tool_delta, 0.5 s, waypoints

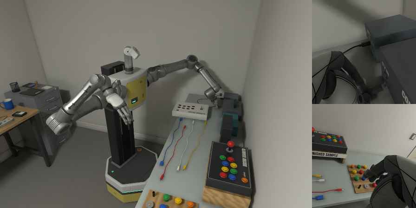R -175 571 934, 25 97 3, 55 -12 -82, 104, tips 9 -10 133, 25 112 135, 7 113 135, -11 113 131. L 569 888 1619, 38 92 -8, -21 1 -98, 0, tips 18 -41 123, 20 -59 123, 7 -48 68, -11 -45 61. Base. Camera 904, -1 47 88, 100 1 0

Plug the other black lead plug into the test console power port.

R500500500t500500500 L502487489498492507500t501495498i501504498m500500501r500500501 B500500500
